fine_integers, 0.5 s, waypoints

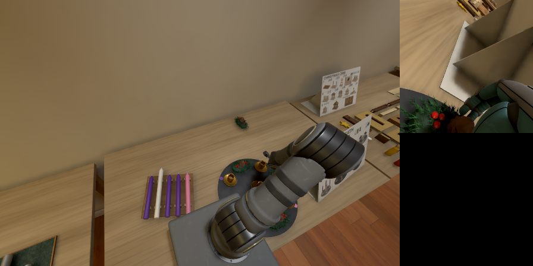R 185 -380 60, 0 0 -100, -22 -98 0, 36, tips 13 15 104, 18 64 105, 3 63 105. Base. Head -22 48. Camera 12 128 767, 62 -25 -74, -37 -93 0
18452,-38021,6007,-31191,3401,35,3577,1287,1519,10433,1801,6384,10543,315,6328,10498,0,0,0,-3833,8369

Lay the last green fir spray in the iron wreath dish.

25024,-36863,9949,-31185,3533,25,3966,1287,1319,10433,1801,6584,10543,315,6528,10498,5,20,-1,-3828,8369
